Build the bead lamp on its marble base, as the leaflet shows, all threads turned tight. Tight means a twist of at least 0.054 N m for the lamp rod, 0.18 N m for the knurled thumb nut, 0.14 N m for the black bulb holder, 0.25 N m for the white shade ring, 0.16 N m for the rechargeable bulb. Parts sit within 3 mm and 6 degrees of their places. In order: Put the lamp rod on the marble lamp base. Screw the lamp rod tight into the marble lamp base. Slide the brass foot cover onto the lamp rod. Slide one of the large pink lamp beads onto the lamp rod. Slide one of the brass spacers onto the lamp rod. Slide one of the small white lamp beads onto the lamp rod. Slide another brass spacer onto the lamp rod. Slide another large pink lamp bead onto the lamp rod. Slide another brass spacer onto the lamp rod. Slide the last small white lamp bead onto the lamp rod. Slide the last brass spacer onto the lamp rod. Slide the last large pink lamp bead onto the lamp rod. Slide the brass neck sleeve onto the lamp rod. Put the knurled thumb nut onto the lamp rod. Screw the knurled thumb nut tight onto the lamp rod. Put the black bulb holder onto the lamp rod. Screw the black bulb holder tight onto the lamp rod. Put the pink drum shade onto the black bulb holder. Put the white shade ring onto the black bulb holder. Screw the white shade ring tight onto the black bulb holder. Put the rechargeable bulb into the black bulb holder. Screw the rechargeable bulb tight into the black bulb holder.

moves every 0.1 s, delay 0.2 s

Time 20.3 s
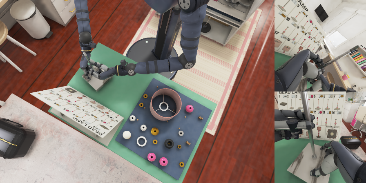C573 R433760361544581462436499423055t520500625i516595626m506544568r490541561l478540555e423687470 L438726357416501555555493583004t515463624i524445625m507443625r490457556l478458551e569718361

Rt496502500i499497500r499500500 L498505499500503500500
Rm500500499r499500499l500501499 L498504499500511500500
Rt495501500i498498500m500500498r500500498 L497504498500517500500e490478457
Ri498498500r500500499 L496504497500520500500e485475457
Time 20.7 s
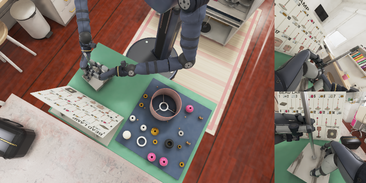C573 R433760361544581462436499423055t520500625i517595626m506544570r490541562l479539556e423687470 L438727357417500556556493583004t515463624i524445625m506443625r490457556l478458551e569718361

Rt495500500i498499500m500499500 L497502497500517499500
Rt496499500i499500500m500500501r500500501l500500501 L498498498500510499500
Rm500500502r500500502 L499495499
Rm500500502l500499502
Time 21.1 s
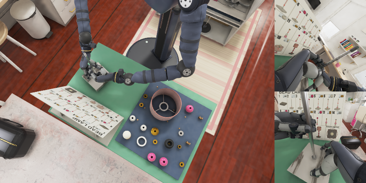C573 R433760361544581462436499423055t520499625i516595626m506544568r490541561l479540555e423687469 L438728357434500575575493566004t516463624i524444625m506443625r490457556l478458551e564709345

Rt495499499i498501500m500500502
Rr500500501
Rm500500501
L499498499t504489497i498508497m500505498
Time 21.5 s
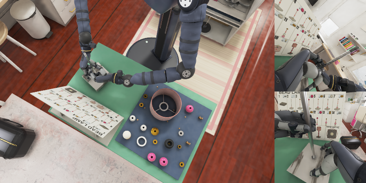C573 R433760361544581462436499423055t520499625i517594626m506543571r490541563l478539557e423688470 L438727357436501577577493564004t514463624i524444625m506443626r490457556l478458551e563707343

Rt495499500r500500501l501500501 L499500499t501498500i500501500m500501500
Rm500500501 L499501499t501501500i500499500m500499500
Lt501502500i500497500m500497500
Lt501503500i500496500m500496500
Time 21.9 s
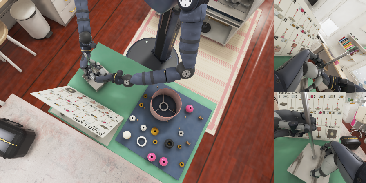C573 R433760361544581462436499423055t520499625i517595626m506543572r490541564l479539558e423688470 L438726357436500577577493564006t513464624i524444626m506442626r490457556l478458551e563707343

Lt501506500i500492500m500494500r500501501l500501501
L501505497t501514500i500485500m500487500r500501502
L505504493t501514500i500486500m500487500r500502506l501502505
L508503489r500501505l500501504
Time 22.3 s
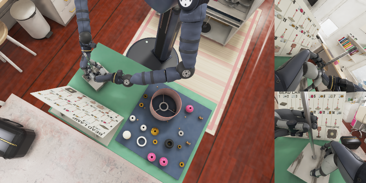C573 R433760361544581462436499423055t520500625i516595626m506543573r490541564l479539558e423687470 L438726357436500577577494564013t514467624i524439626m506438626r490457556l478458551e563707343

L508502487l501502504
L506503490r500502503l500501504
L503503494m500500499r500502503l501500504
Lr500501503
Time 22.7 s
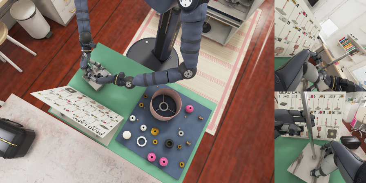C573 R433760361544581462436499423055t520500625i516595626m506543573r490541564l479539558e423687470 L441726353436500577577493564040t515480624i524426626m506425626r490459561l478460555e565706342

hold
L499502499r500499501
hold
Lt500505501i498493501m500508497
Lt500516501i496482501m499524482
Lt500525500i495474499m499528465r500500501
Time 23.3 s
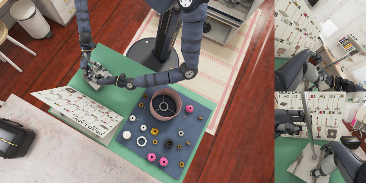C573 R433760361544581462436499423055t520500625i516595626m506543573r490541564l479539558e423687470 L442727352436500577577493564041t515481624i524425626m506425625r490460565l479460559e566705341

Lt500525498i494477497m500520459
Li495486497m501508472
Lt501508498m501502484
hold
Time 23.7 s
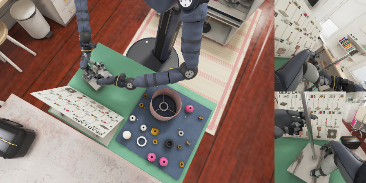C573 R433760361544581462436499423055t520500625i516595626m506543573r490541564l479539558e423687470 L442727352436500577577493564063t515505625i519400626m505455591r490460566l479460559e566705341

Lt500501500m500500496
L497499501498499498500t500489501i500506501
L493493507493497494500t500484501i500512501
L490485511488494490500t500486501i499512501
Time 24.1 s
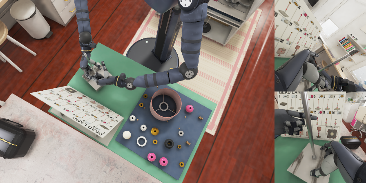C573 R433760361544581462436499423055t520499625i516595626m506543573r490541564l479539558e423687470 L442727352436500577577493564072t515512623i516395624m506456575r490460566l479460559e566705341

L491480511485490486500i499508499
L494479509484487484500i500509499e490455462
L498481504485485483500t500498498i500510500e485460470
L500483502487483483500t500491499i500512500e479469479
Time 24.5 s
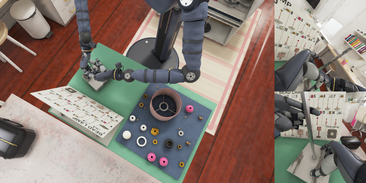C573 R433760361544581462436499423055t520500625i516595626m506543573r490541564l479539558e423687470 L438721356431521570570494571048t515496626i515409626m506456574r490460566l479460559e565696332

L500484502488482483500t500489500i500512500
L498484502489482483500t500489500i500512500
L497485502491481482500t500490500i500512500
L497485502493480482500t500491500i500505500
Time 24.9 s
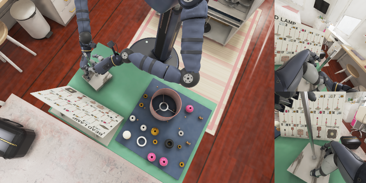C573 R433760361544581462436499423055t520500625i516595626m506543573r490541564l479539558e423687470 L438713357426550544549495587034t515489624i515423625m506456574r490460566l479460559e557683323

L496486502495479483500t500491500i500505500e446496510
L495486502496478483500t500501500e443494514
L495486502497478483500t500496499i501510498m500500499r500499499l500500499e442489516
L495487501498478484500t500496500i500501500m500500501r500499500l500501500e446487519
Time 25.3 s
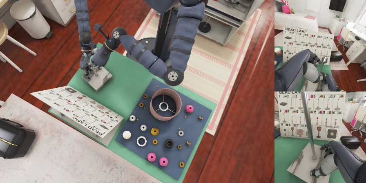C573 R433760361544581462436499423055t520499625i516595626m506543573r490541564l479539558e423687470 L438707358432572517521497598018t515478624i515432626m506456574r490460566l479460559e539682325

L495489501500479485500t500495500m500500501e450471514
L495490502502480486500t500496501m500500501r500500501e452439505
L495489500503479486500t500495499i500506499m500500499r500500499e455420505
L495488498504477485500t500499500i499500500r499500500e461426514
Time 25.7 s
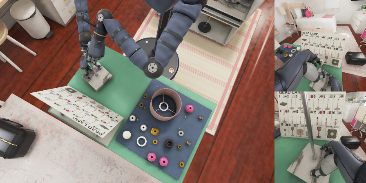C573 R433760361544581462436499423055t520500625i516595626m506543573r490541564l479539558e423687470 L438701358449586496490498599012t515474624i516436625m506456575r490459566l479461559e517675331

L495488498505476486500i500499500e468440520
L496489499506476487500r500500501e475453523
L496491499508477487500i500498500m500500501e481465522
L496493498509477488500e484471522
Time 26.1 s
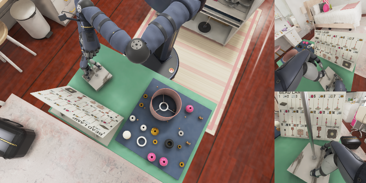C573 R433760361544581462436499423055t520499625i516595626m506543573r490541564l479539558e423688470 L437696358470594486458500591009t515471624i515437625m506456574r490460566l479461559e500646336

L497498498510477490500e486480520
L497501498510477491500e489487518
L498502498508481492500e489491517
L498502498506486494500e494494512
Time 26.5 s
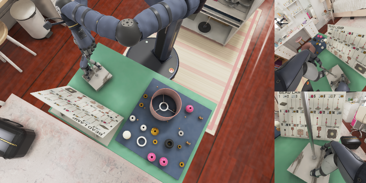C573 R433760361544581462436499423055t520500625i516595626m506543573r490541564l479539558e423687470 L437693358491599491429500571011t515472624i515435625m506456575r490460566l479461559e493634345

L499502498504492497500e497493507
hold
L499502498
hold
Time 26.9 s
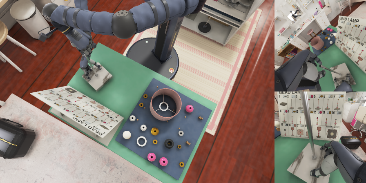C573 R433760361544581462436499423055t520500625i516595626m506543573r490541564l479539558e423687470 L437693358500600500415500553011t515472624i515435625m506456575r490460566l479461559e489631351

hold
Lt500495500i500504500e501494501
Lt500494500
L499502498500501500500i500505500
Lt500495500i501505500
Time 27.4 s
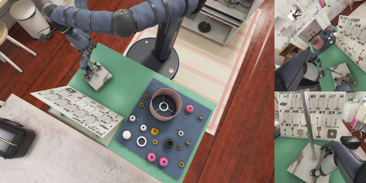C573 R433760361544581462436499423055t520500625i516595626m506543573r490541564l479539558e423687470 L437693358500600500415500553010t515471624i515436625m506456575r490460566l479461559e489630351

L498502498500501500500t500496500i501505500
L498502499500501500500t500495500i501505500
L499502499500501500500t500495500i500501500
L499502499500505500500t500499499i500503499e502491501
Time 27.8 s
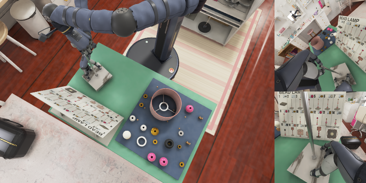C573 R433760361544581462436499423055t520500625i516595626m506543573r490541564l479539558e423687470 L437693358500600500416500554001t515464625i516441626m506456575r490460566l479461559e489630351

L498502498501524500500t500493497i501510496m500500498r500500499l500499499e507481497
L499502498500544500500t501487495i502516494m500500497r500500497l501500497
L499502498500554500500t501484494i503520492m500500497
L499502498500556500500m500500497r500500497l501500497
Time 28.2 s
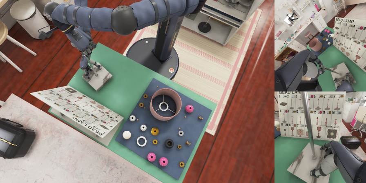C573 R433760361544581462436499423055t520500625i516595626m506543573r490541564l479539558e423688470 L437693358500600500425500567000t515462624i516441626m506456574r490460566l479461559e490626351

L498502499500556500500m500500497r500500497l501500497
L498502499500556500500m500500497
L498502499501556500500i503518493m500500497r500500497l500500498e536489470
L498502499501555500500
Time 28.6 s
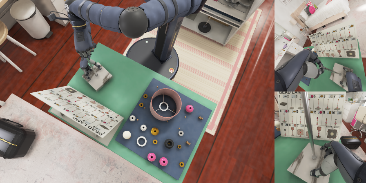C573 R433760361544581462436499423055t520500625i516595626m506543573r490541564l479539558e423687470 L437693358500600499497501600000t515462624i516443625m506456571r490460562l479461556e499619342

L498502499501555500500m500500497r500500497l500499498e542498470
L498502499500555500500
L498502500500551500500e536504478
L499502500501546500500t503484494i503517493m500500497r499499498l500499499
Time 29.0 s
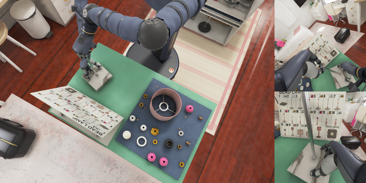C573 R433760361544581462436499423055t520500625i516595626m506543573r490541564l479539558e423687470 L437693358500600500578500562000t514462624i516443625m506456567r491460559l479460553e519618326

L499502500501542500500
L498502500501537500500e514504493
L498502500501533500500m500499498r500499499l500499499
L498502500501532500500e507520492
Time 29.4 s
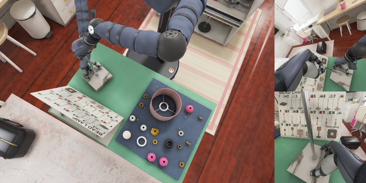C573 R433760361544581462436499423055t520499625i516595626m506543573r490541564l479539558e423687470 L437693358501600499600499507000t515462624i516443625m506456564r490459557l479459552e528620322

L498502500501534500500e504538490
L499502500500536500500i503516494r500498499e500545492
L499502500501537500500
L499502500501542500500
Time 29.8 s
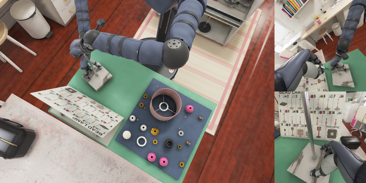C573 R433760361544581462436499423055t520499625i516595626m506543573r490541564l479539558e423688470 L437693358500600500592499460000t515463624i516444625m507455562r490458556l478459551e530628318

L499502500500548500500
L499502500500552500500e462511517
L499502500500555499500
L499502500500557499500
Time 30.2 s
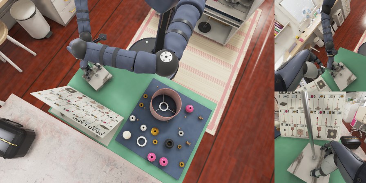C573 R433760361544581462436499423055t520499625i516595626m506543573r490541564l479539558e423687470 L437693357499600500552500414000t516463624i517444625m507455562r490457556l478458551e524642320

L499502500499557499500
L500502500499557499500e453494542
L500502499499557499500
Re503505499 L499502499499553499500e466485541
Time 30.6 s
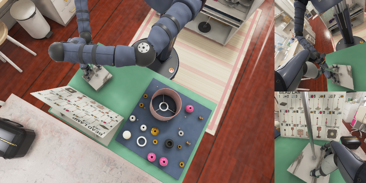C573 R433760361544581462436499423055t520499625i516595626m506543573r490541564l479539558e423688470 L437693358499600501473500404000t516463624i517444625m507455562r490457556l478458551e504645332

L499502499498547499500e474474535
L500502499498541499500e481470529
L500501498498527499500
hold
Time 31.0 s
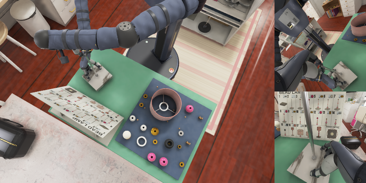C573 R433760361544581462436499423055t520499625i516595626m506543573r490541564l479539558e423688470 L437693358499600501414500449000t517463624i517444626m507455562r490457556l478458551e490639348

L499502497499502499500t499483493
hold
hold
Lt500487495i502513495
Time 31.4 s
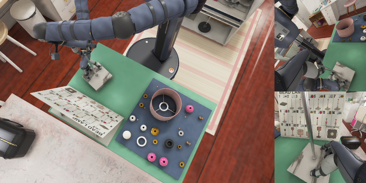C573 R433760361544581462436499423055t520499625i516595626m506543573r490541564l479539558e423688470 L437693358500600501404500471000t517462624i517444626m507455562r490457556l478458551e488635353

Lt500495498i501505498
L499502499500499500500t500501500i500499500
L499502499500495500500t500502500i500498500
L499502498500476500500t500503500i500497500
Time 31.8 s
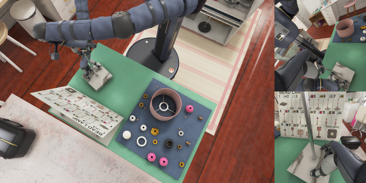C573 R433760361544581462436499423055t520499625i516595626m506543573r490541564l479539558e423688470 L437693358500600500405500470000t517463624i517442626m507455562r490457556l478458551e488635353

L499502498500455500500t500504500i500496500
L500502497500445500500t499504500i499496500m500500502r500501502l501502502
L500502497501443500500m500503505r500502506l500502505
L500502498501443500500m500503507r500502504l500501504e542494457
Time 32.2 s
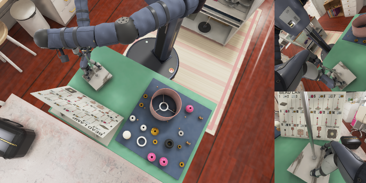C573 R433760361544581462436499423055t520499625i516595626m506543573r490541564l479539558e423688470 L437693358500600499434499425006t517467624i517438626m507455563r490457556l479459551e494637343

L499502499501443500500t499501500m500500505r500503504l499499504
L499501499501442501500m500500504r500501505l501501504e550486463
L500501498501442501500l501501504
L501501498501445501500m500500502e542473480
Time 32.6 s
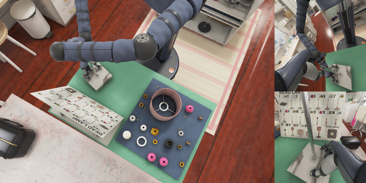C573 R433760361544581462436499423055t520499625i516595626m506543573r490541564l479539558e423688470 L437694358501600499501499400007t516469624i516437626m507457569r490460561l478460556e507635330

L500502499500447501500m500500502r500500502
L499502500500452501500m500500502e521456502
L499502501501457501500m500500502
L499502500500461501500m500499502e492435533
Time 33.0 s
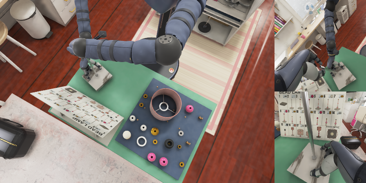C573 R433760361544581462436499423055t520499625i516595626m506543573r490541564l479539558e423688470 L437693358501600499573499432007t515469624i516437626m507457572r490460566l479461559e524625322

L499502498500470500500
L499501497500479500500e486458536
L500503498500484500500e492476523
L500503498500486500500e496488513
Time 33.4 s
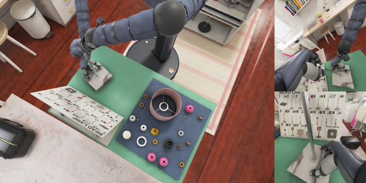C573 R433760361544581462436499423055t520500625i516595626m506543573r490541564l479539558e423688470 L437693358500600500597500475008t515469624i516437626m507456574r490460566l479461559e523601333

L500502498500485500500e498493508
L499502499500485500500e499496504
L498502500501485500500
L499503499501482499500e502509491
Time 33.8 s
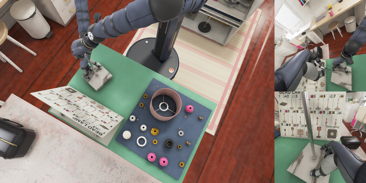C573 R433760361544581462436499423055t520499625i516595626m506543573r490541564l479539558e423688470 L437693358500600499600500497008t515469624i516437626m507456574r490460566l479461559e520595340

L499503498500470500500e499514489
L499502498500459500500
L498502499500452500500e479507510
L498502500500448500500e473520507
